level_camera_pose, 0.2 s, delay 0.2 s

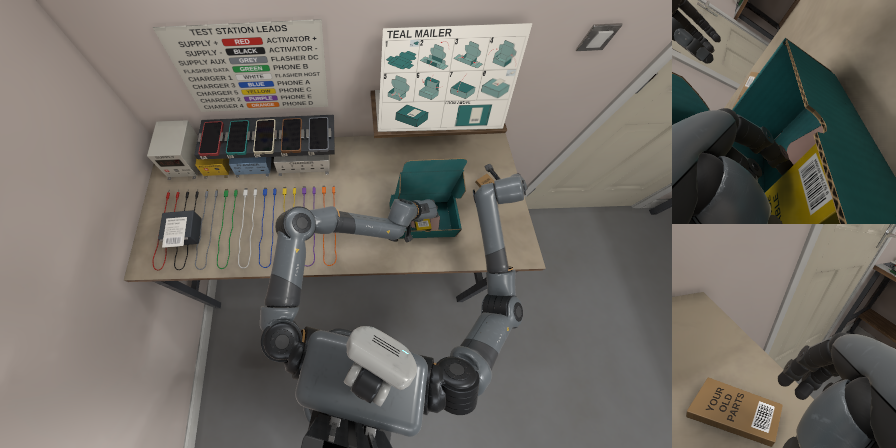R 543 993 571, -10 96 25, 90 -2 43, 82, tips 17 -3 124, 28 96 125, 6 96 125, -17 96 121. L 286 1088 514, 1 95 32, -97 9 -22, 36, tips 16 -9 124, 26 -79 125, 6 -45 64, -13 -42 57. Base. Camera 1940, -3 91 41, 100 3 0
R636748393490596525590498543082t500500500i500500500m500500500r500500500 L571772379501595532403509478036t500500500i500500500m500500500r500500500 B500500500

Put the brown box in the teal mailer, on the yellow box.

Ri500499500 L571772379501595532403509478050t501508500i501489500m500500506r500501505
